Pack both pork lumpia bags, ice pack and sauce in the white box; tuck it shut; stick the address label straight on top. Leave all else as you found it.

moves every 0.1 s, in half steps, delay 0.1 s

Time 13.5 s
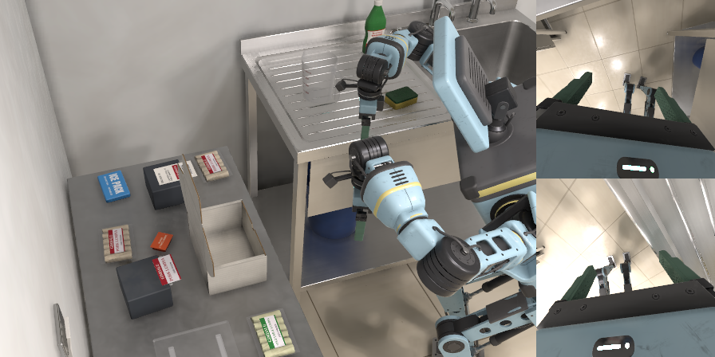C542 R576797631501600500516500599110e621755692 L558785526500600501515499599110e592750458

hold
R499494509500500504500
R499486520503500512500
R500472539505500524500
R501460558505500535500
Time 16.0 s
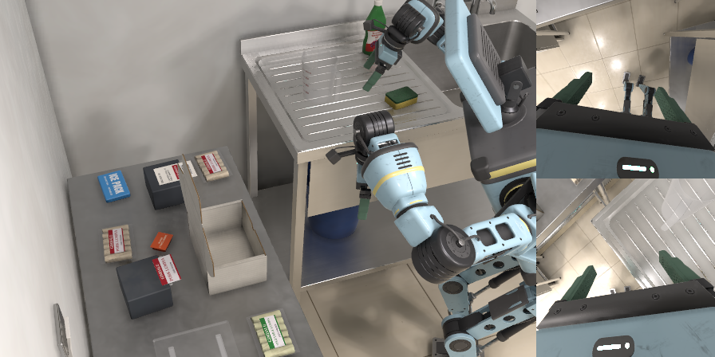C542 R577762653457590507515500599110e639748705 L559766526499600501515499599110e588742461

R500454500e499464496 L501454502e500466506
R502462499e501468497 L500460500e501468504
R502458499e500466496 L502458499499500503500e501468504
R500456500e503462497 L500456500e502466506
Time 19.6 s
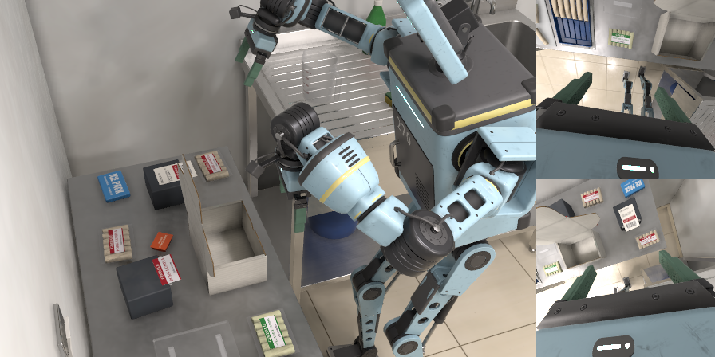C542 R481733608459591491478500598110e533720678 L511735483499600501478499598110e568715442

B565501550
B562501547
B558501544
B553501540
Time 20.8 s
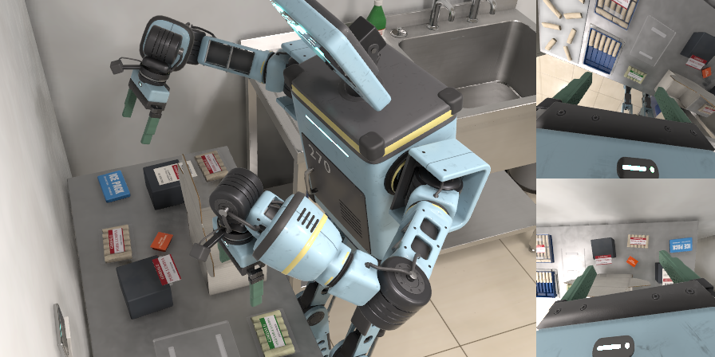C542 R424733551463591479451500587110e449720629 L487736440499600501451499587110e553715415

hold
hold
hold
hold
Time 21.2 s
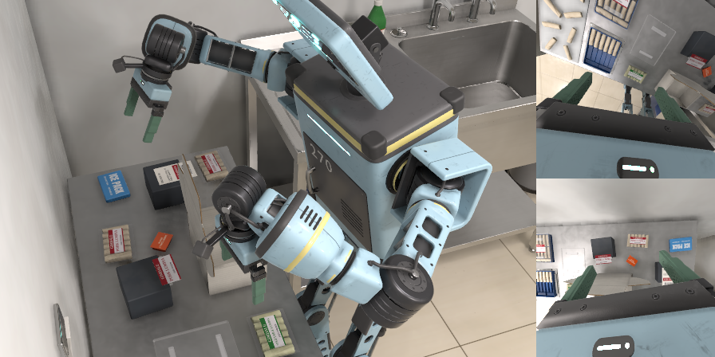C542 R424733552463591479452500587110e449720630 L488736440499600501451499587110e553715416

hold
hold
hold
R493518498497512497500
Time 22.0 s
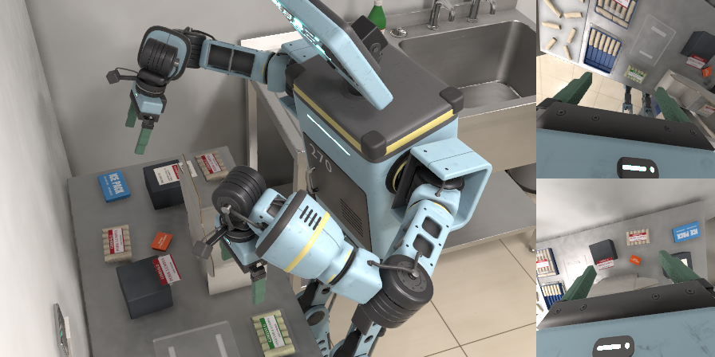C542 R420745551467593485477508597110e448726629 L488735441499600501451499587110e553715416

R475594508498552473500
R478594515503550469500
R480594519506548465500
R479594517506548467500
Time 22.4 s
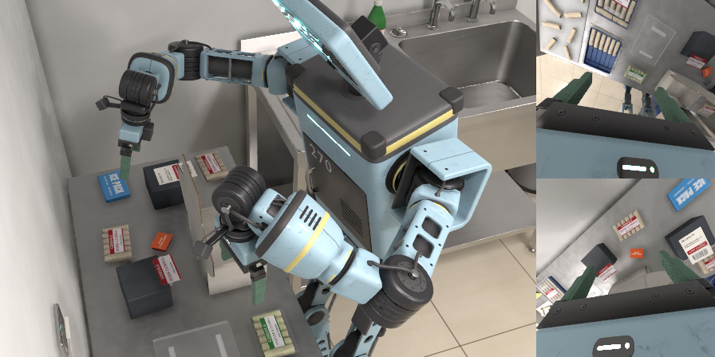C542 R415766554486599496518507598110e447734626 L488735441499600500451499587110e553715416

R475596512506550472500
R470596499507552484500
R464594484508556499500
R463592478510556509500
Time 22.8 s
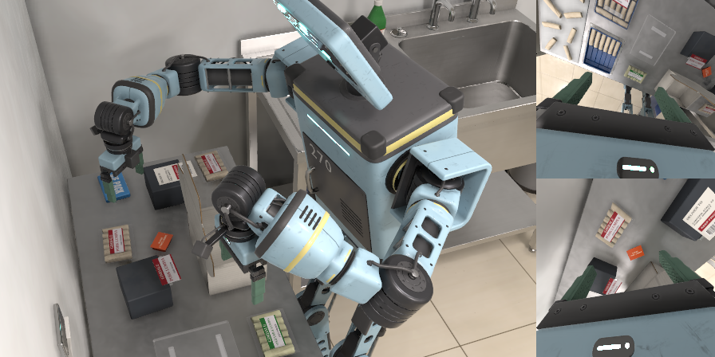C542 R410785555499600503551498586110e447740621 L488735441499600500451499587110e553715416

R463590478512556515500
R468592485515556516500
R473594491517554515500
R476594499517554515500
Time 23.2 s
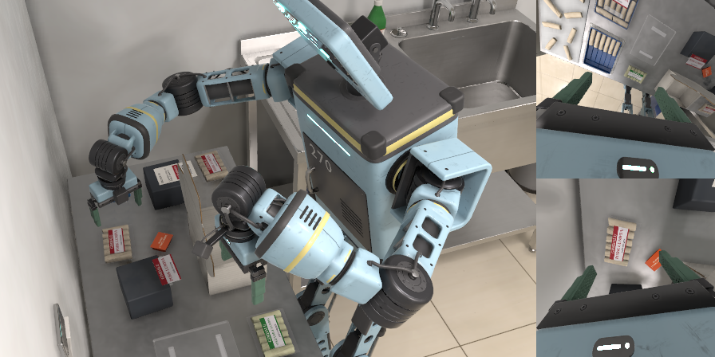C542 R402808551493598517585497552110e446749607 L488735441499600500451499587110e553715416

R479590502516550513500
R486570501514538509500
R491546499509526507500
R494520500504512505500
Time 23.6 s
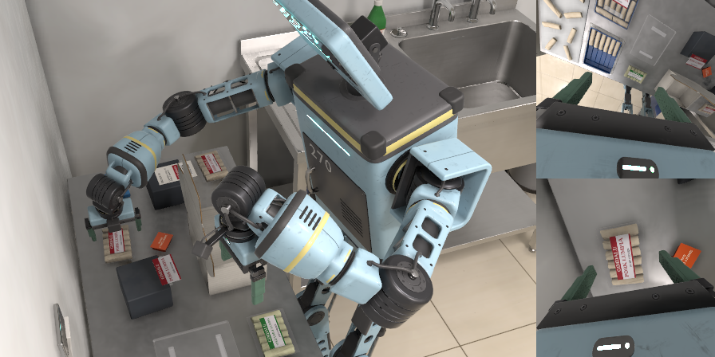C542 R399823552493595529597499524110e448756596 L488735440499600500451499587110e553715416

R498506501
R500500500
R500500500500500500500
R500500500
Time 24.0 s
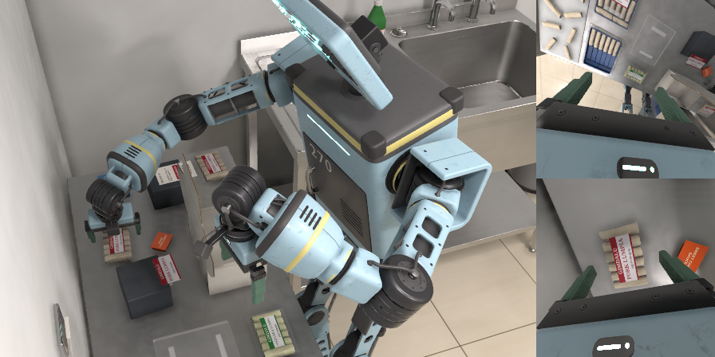C542 R398824552493595530597500523110e448756595 L488735441499600500451499587110e553715416

R499502498
R497510499
R496522500
R496532500500502500500
R495536504
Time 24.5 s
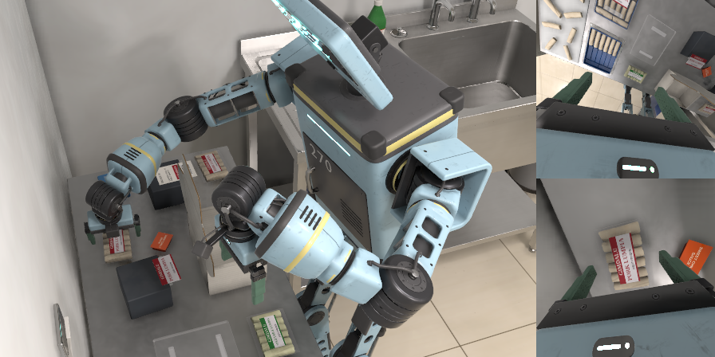C542 R398826552493595530597500523110e448757594 L488735441499600501451499587110e553715416

R497530503
R499522503
R501512502
hold
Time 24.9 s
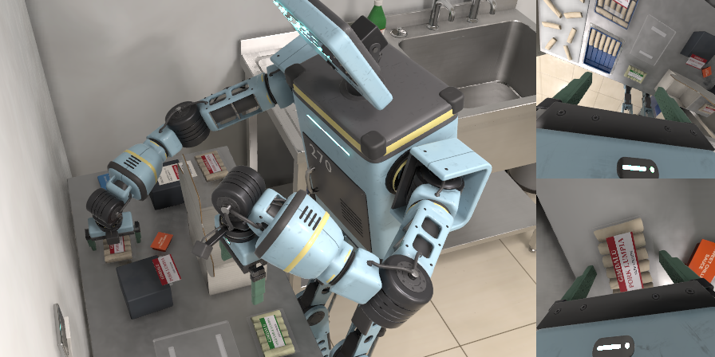C542 R397833552493595530598500522110e450760591 L488735441499600500451499587110e553715416

hold
R500500500500500500471
hold
hold
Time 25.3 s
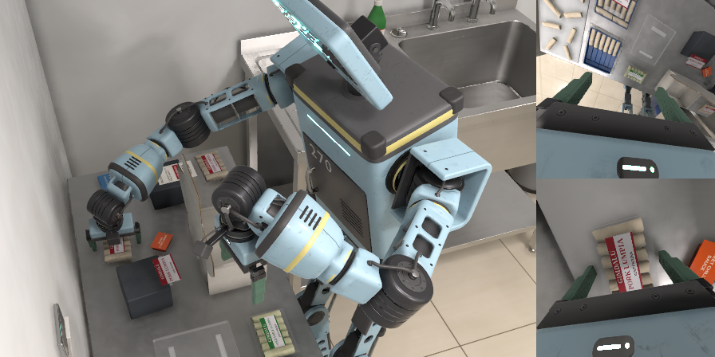C542 R397833553493595530598500522094e450760592 L488735441499600501451499587110e553715416

hold
hold
hold
hold
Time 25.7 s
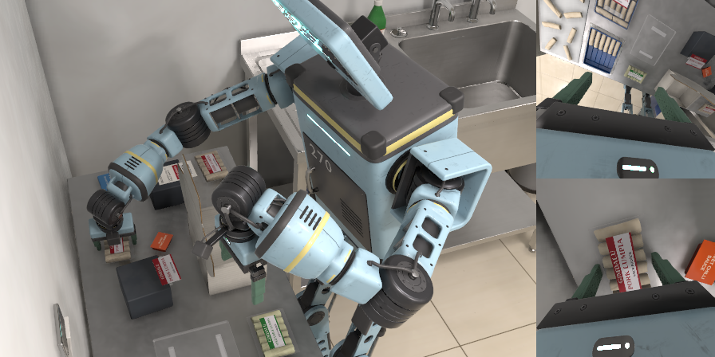C542 R397833552493595530598500522084e450760592 L488735441499600501451499587110e553715416

R499480498
R500458496500498500496
R503434497498494501500
R510422503497488497500
R509418518493474492505
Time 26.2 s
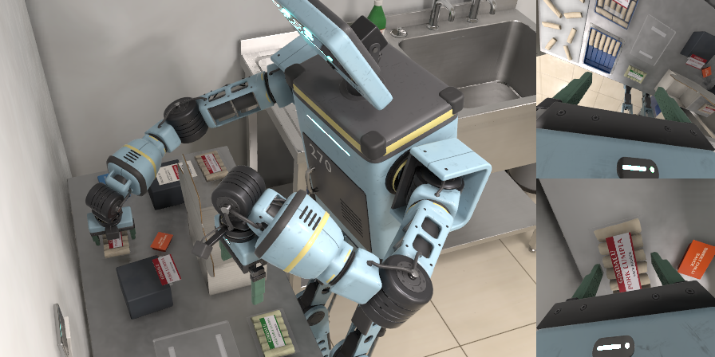C542 R398823552492595529597500525084e447754597 L488735440499600501451499587110e553715416

R508420531489460487500
R502406532486456486500
R497388525487456488500
R497386520486456493500
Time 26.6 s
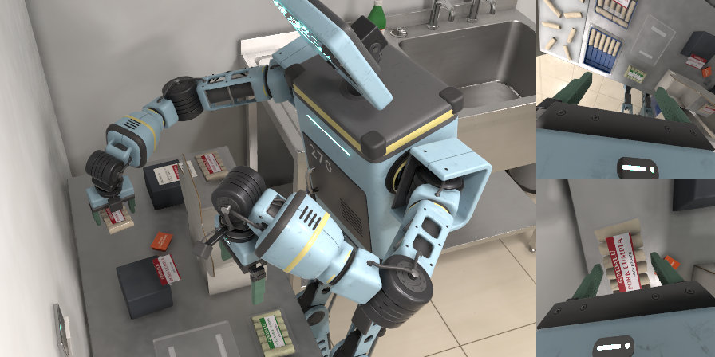C542 R399807557493598520588496548083e446748609 L488735441499600501451499587110e553715416

R498400522486458497500
R500428522488468498500
R500454517492478497500
R501478508497488497500
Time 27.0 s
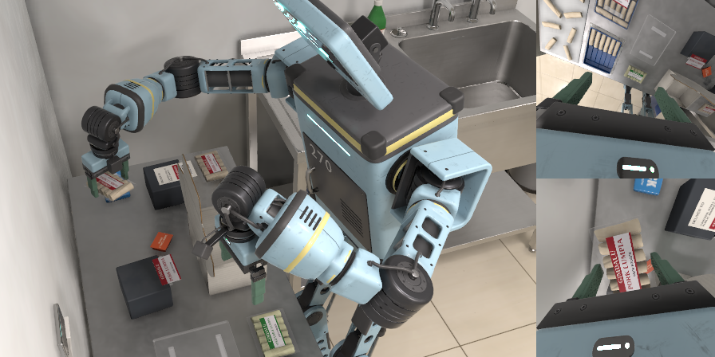C542 R399785562493600507568500573083e446739621 L488735441499600501451499587110e553715416

hold
hold
hold
B499499499
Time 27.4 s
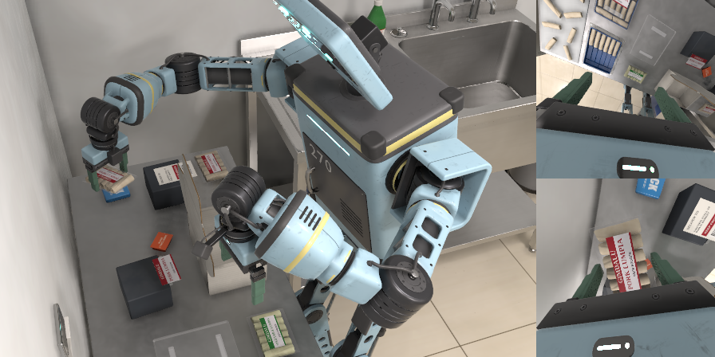C542 R399783563494600506565500576083e446738622 L488735440499600501451499587110e553715416

B493495490
B483488474
B474482461
B472480459
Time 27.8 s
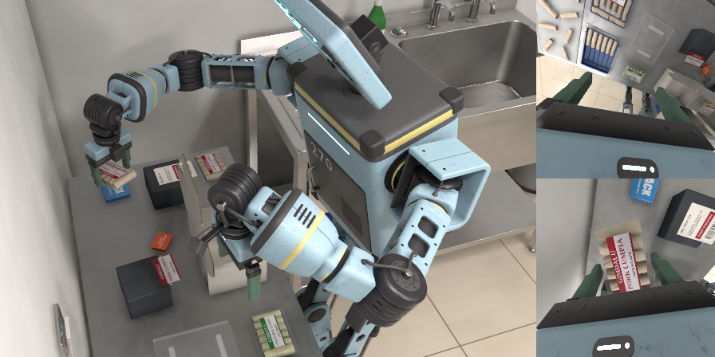C542 R402783575494600507569499572083e455738636 L485736448499600501456499590110e548715423

B477483468
B489492484
hold
hold
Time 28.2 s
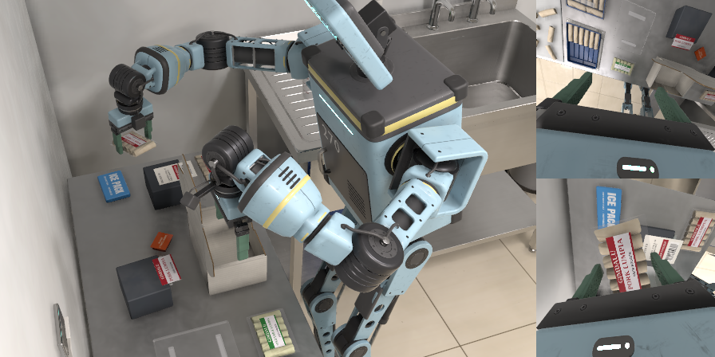C542 R410783599494600506575501566083e464738650 L483734467499600500463500593110e543715432

hold
hold
hold
hold
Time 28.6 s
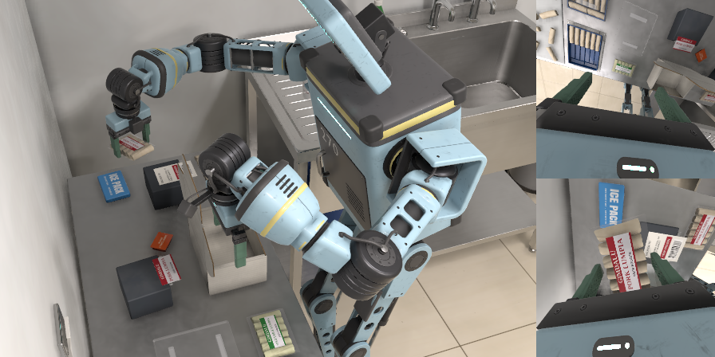C542 R409783597494600507575500567083e464738649 L482735464499600501463499593110e543715431

hold
hold
R501498502
R503500503
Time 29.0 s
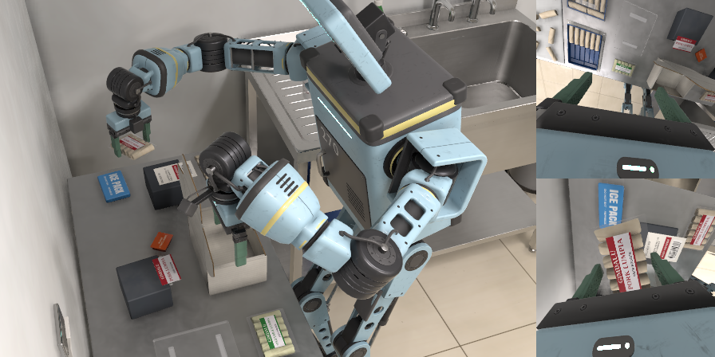C542 R409783596494600507575500567083e464738649 L482735464499600501463499593110e543715431

R518502502500492500500
R536506505500484500500
R565510511498474501500
R590516516497462499500
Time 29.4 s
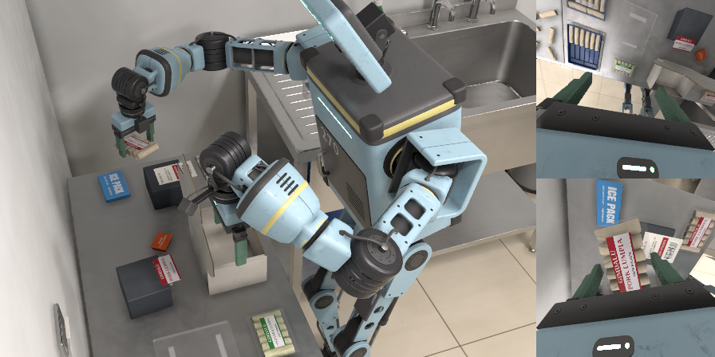C542 R413784597494600506570500571083e465739652 L482735464499600501463499593110e543715431

R610520517497454499500
R618520516497452499500
R621522508498454494500
R623524494498456490500
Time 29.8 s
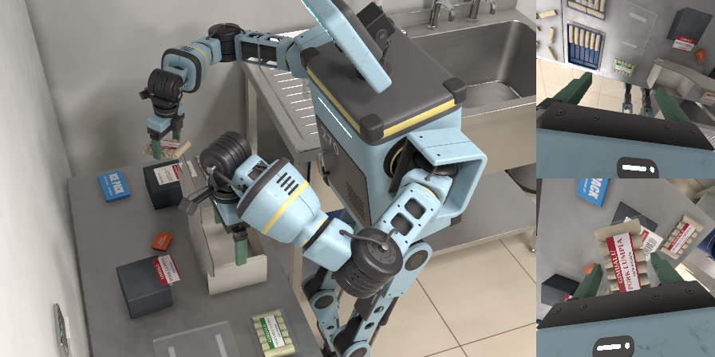C542 R439788600492600501541502591083e476740670 L482735464499600501463499593110e543715431

R620526478499460486500
R613526460500466483500
R596522432503470490500e465522449
R573516409504472500500
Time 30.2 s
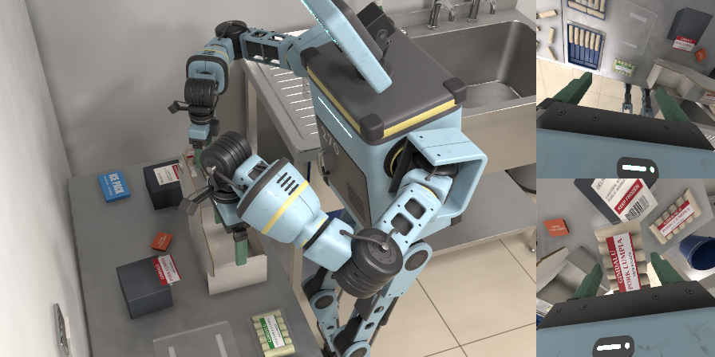C542 R464794594502600500514500599083e475744667 L482735464499600501463499593110e543715431

R547510391502474510500
R532510384500476517500
R526510380498476522500
R526512380497474525500
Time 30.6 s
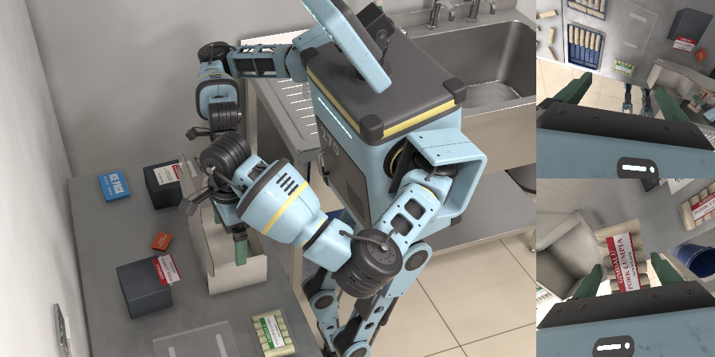C542 R473796573495600502496498600083e465749648 L482735464499600501463499593110e543715431

R524514387495472526500
R520514398491472525500
R514512421490478519500
R509508447493486514500
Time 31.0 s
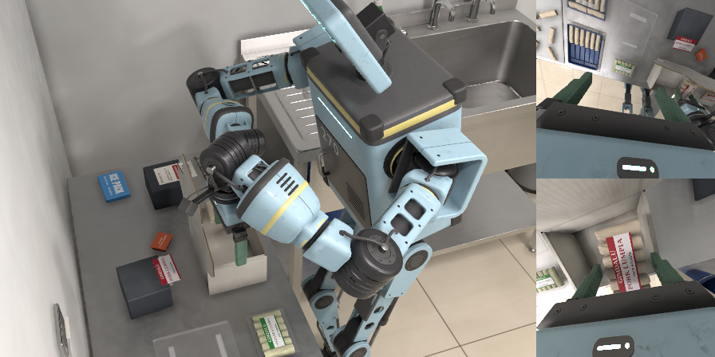C542 R478800546475597494474499597083e461754618 L482735464499600501463499593110e543715431

R503504475497494508500
R502502493499498503500
hold
hold
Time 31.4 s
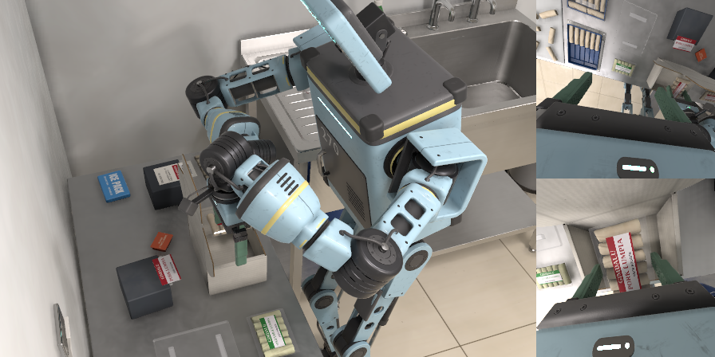C542 R479801541470595491470500595083e461754615 L482735464499600501463499593110e543715431

R483510496
R470526490500498500500
R471552492
R478572494
